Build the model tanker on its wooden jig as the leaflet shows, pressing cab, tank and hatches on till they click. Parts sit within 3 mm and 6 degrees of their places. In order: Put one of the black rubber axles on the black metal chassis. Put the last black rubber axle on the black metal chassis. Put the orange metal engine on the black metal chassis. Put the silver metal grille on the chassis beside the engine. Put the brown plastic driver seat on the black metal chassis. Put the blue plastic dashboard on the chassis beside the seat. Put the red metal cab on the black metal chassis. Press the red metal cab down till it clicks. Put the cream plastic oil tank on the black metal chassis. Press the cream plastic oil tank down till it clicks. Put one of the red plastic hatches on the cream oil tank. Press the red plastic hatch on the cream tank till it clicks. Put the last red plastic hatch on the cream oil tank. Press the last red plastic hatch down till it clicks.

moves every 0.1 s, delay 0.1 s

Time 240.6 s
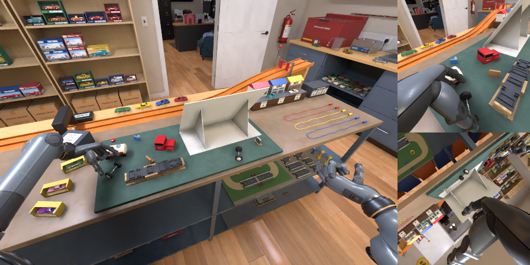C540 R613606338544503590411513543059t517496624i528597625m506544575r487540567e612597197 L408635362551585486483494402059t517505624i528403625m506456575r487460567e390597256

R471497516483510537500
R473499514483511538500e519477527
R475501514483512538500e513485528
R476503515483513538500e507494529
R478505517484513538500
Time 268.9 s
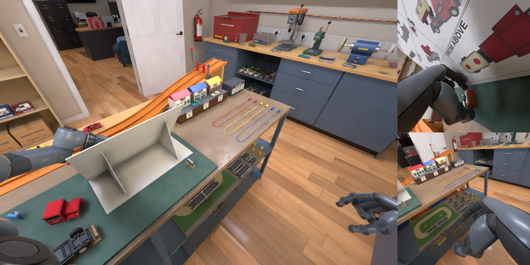C540 R604613299433573511528512595030t517514624i526578625m506544575r487540567e614581181 L411644385516585550401512511025t517482624i526425625m506456575r487460567e388565290

Lt500495500i500505500
Lt500495500i500505500
Lt500499500i500501500
Lt501495499i500504499m500500499r500500499
Lt501492498i500507498m500500497r500500497
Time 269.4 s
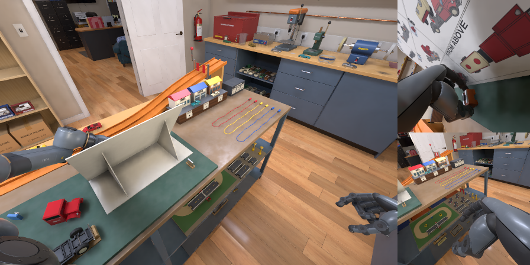C540 R604613299433573511528512595030t517514624i526578625m506544575r487540567e614581181 L411644385516585550401512511017t517477624i526430625m506456575r487460567e388565290

hold
Lt500491498i499509498m500500497r500500497
Lm500500497r500500497
Lt501492498m500500497r500500497
Lm500500497r500500497
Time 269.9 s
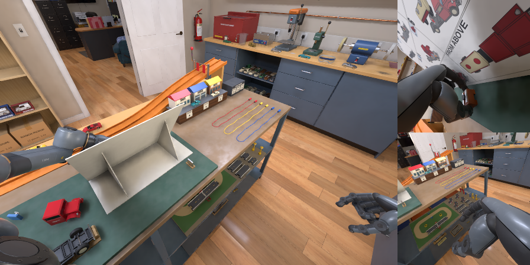C540 R604613299433573511528512595030t517514624i526578625m506544575r487540567e614581181 L411644385516585550401512510015t516475623i526431625m506456570r487460562e388565290

hold
L500497500t502492499m500500497r500499497
L500493501
L501485504m500500497r500499498
L503477507
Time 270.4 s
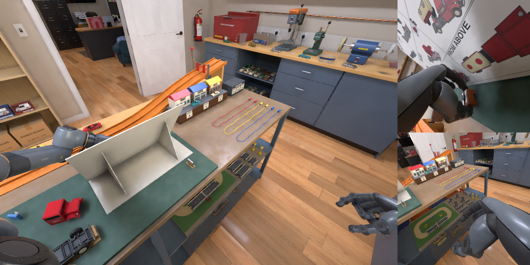C540 R604613299433573511528512595030t517514624i526578625m506544575r487540567e614581181 L411642385516585550401512510016t516476624i526431625m506456566r487459558e388564289

L505468512
L506463515t502491498m500499498r500499499
L507461517
L506464516
L504473512
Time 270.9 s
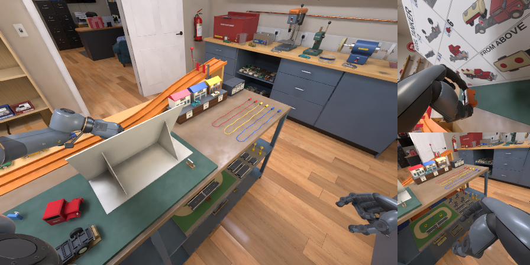C540 R604613299433573511528512595030t517514624i526578625m506544575r487540567e614581181 L414623392516585550401512511016t516476623i526431625m506455563r486458557e389557292

L502484508
L501493504
hold
hold
B500500501
B499500506
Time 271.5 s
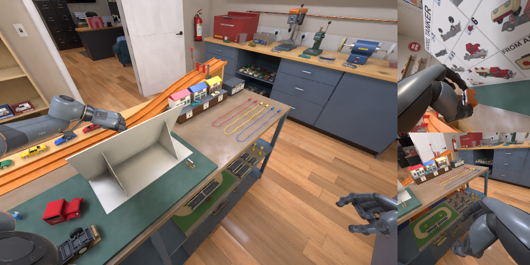C540 R604613299433573511528512595030t517514624i526578625m506544575r487540567e614581181 L415617395516585550401512511016t516476623i526431625m506455563r486457557e390557294

B497500516
B494500529
R498499500 L498499498 B492500539
L497499498 B490500547
L498499499 B488499555
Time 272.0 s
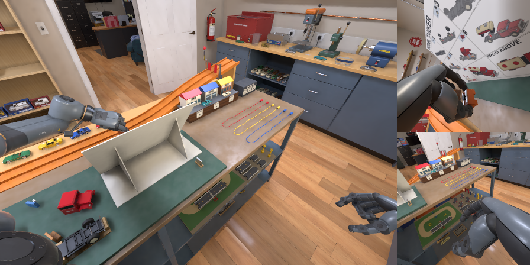C540 R604613299433573511528512595030t517514624i526578625m506544575r487540567e614581183 L415617395515585550401512510016t516476623i526431625m506455563r486457557e388556290

L499499499500499500500t503492499 B487499562
B487499568
B486499571
R500500500 B485499575
L500500499 B485499577
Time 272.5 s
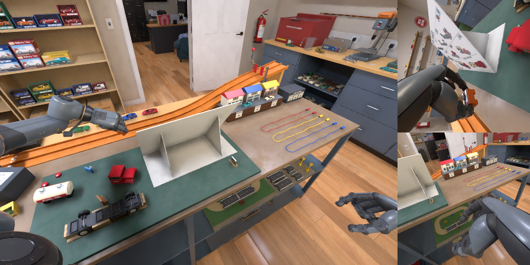C540 R604613299433573511528512595030t517514624i526578625m506544575r487540567e614581184 L414617395515585550401512510016t518476624i526431625m506455563r486457557e387556289

B485499576
R500500500 B486499574
B487499570
B488499564
B489499557
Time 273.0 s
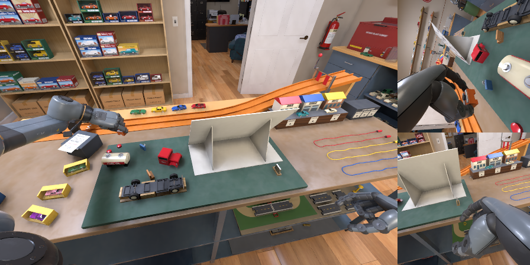C540 R604613299433573511528512595030t517514624i526578625m506544575r487540567e615581183 L414617395515585550401512510016t518476624i526431625m506455563r486457557e388556290

R501500499 B491499548
B493499539
L502500501 B495499529
B498499518
R501501500 L502500501t500491498
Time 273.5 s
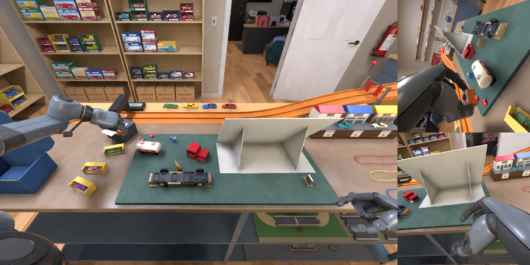C540 R604613299433573511528512595030t517514624i526578625m506544575r487540567e614581182 L415617395515585550401512510016t518476624i526431625m506455563r486457557e390556293

R502501499 L502500501
L502500501
R500499500
R499499500
hold
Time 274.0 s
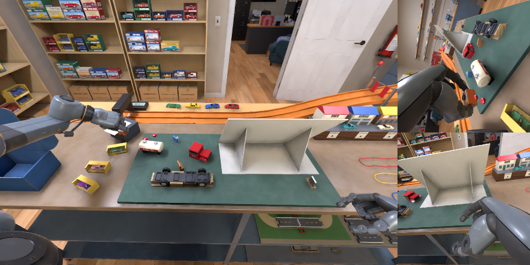C540 R604614299433573511528512595030t517514624i526578625m506544575r487540567e613581181 L415617395515585550401512510016t516476624i526431625m506455563r486457557e390556293

hold
hold
hold
L513495486496507493500 B500500500
L526488476492511486500
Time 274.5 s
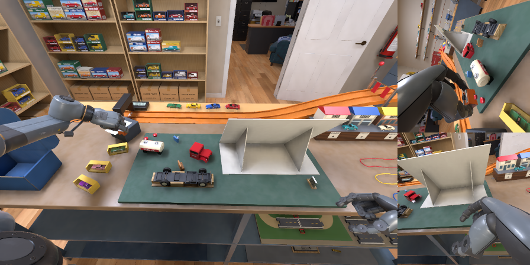C540 R604613299433573511528512595030t517514624i526578625m506544575r487540567e614581181 L415617395515585550401512510016t516476624i526431625m506455563r486457557e390556293

L532478487493504487500
L533470504496494491500t503492498
L535467510497488492500
L535471507497487493500
L533484499497488494500
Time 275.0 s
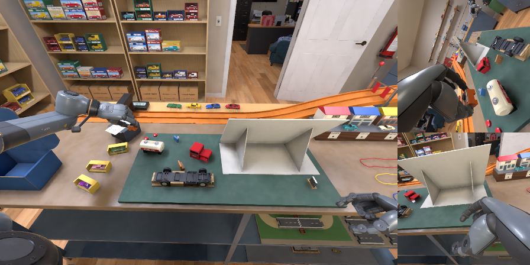C540 R604614299433573511528512595030t517514624i526578625m506544575r487540567e614581181 L434604392532585543406533504016t517476623i526431625m506455563r486457557e388551291

L532498492498490496500
L531516483499492498500
L531530477501494499500
L536537475504496500500
L542537475506496501500
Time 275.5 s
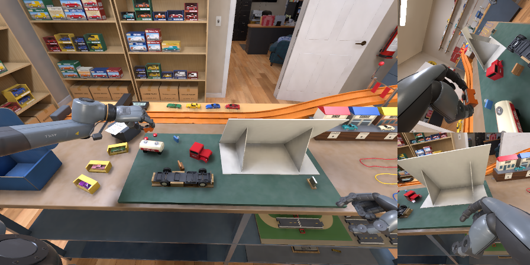C540 R604613299433573511528512595030t517514624i526578625m506544575r487540567e614581181 L451610384529584546408538489016t517476623i526431625m506455563r486457557e385550285

L551530477507494501500
L559521479506492501500
L564510477504492503500
L566502473502493506500
L563498466499497509500
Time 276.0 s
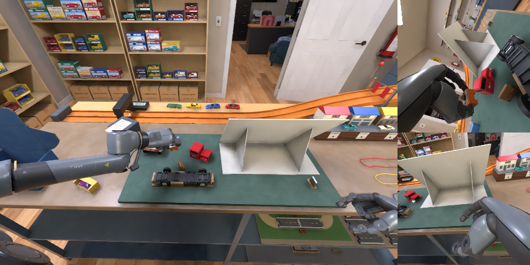C540 R604613299433573511528512595030t517514624i526578625m506544575r487540567e614581181 L481622372520580557408536482016t518476623i526431625m506455563r486457557e387569286

L556497459496500511500e518504528
L545498456495503513500t500492499e517499527
L532501458495505513500e516499523
L516513474497504508500
L503525491
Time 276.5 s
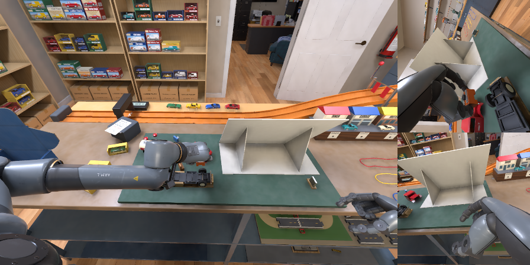C540 R604614299433573511528512595030t517514624i526578625m506544575r487540567e613581181 L505622350504586551402514483016t516476624i526431625m506455563r486457556e395571298

L497528499499501500500
L497523500
L499513500
hold
hold
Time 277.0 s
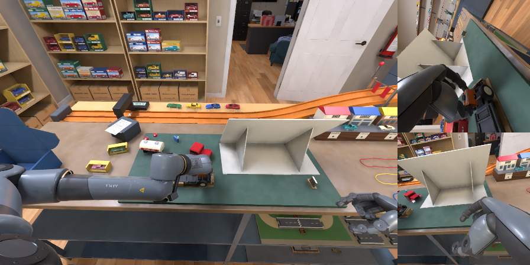C540 R604613299433573511528512595030t517514624i526578625m506544575r487540567e614581181 L505633349504586550402513484016t516476624i526431625m506455563r486457557e396577296

hold
hold
hold
Lt502491498
L501501500500499500500
L502502500
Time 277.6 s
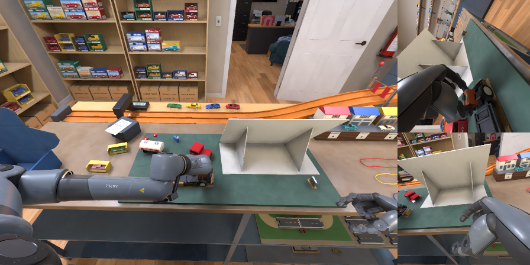C540 R604613299433573511528512595030t517514624i526578625m506544575r487540567e614581181 L505633349503586550402513484016t516476624i526431625m506455563r486457556e396577296

L502504500
L500505500
L500505499
L500505499
L500505500
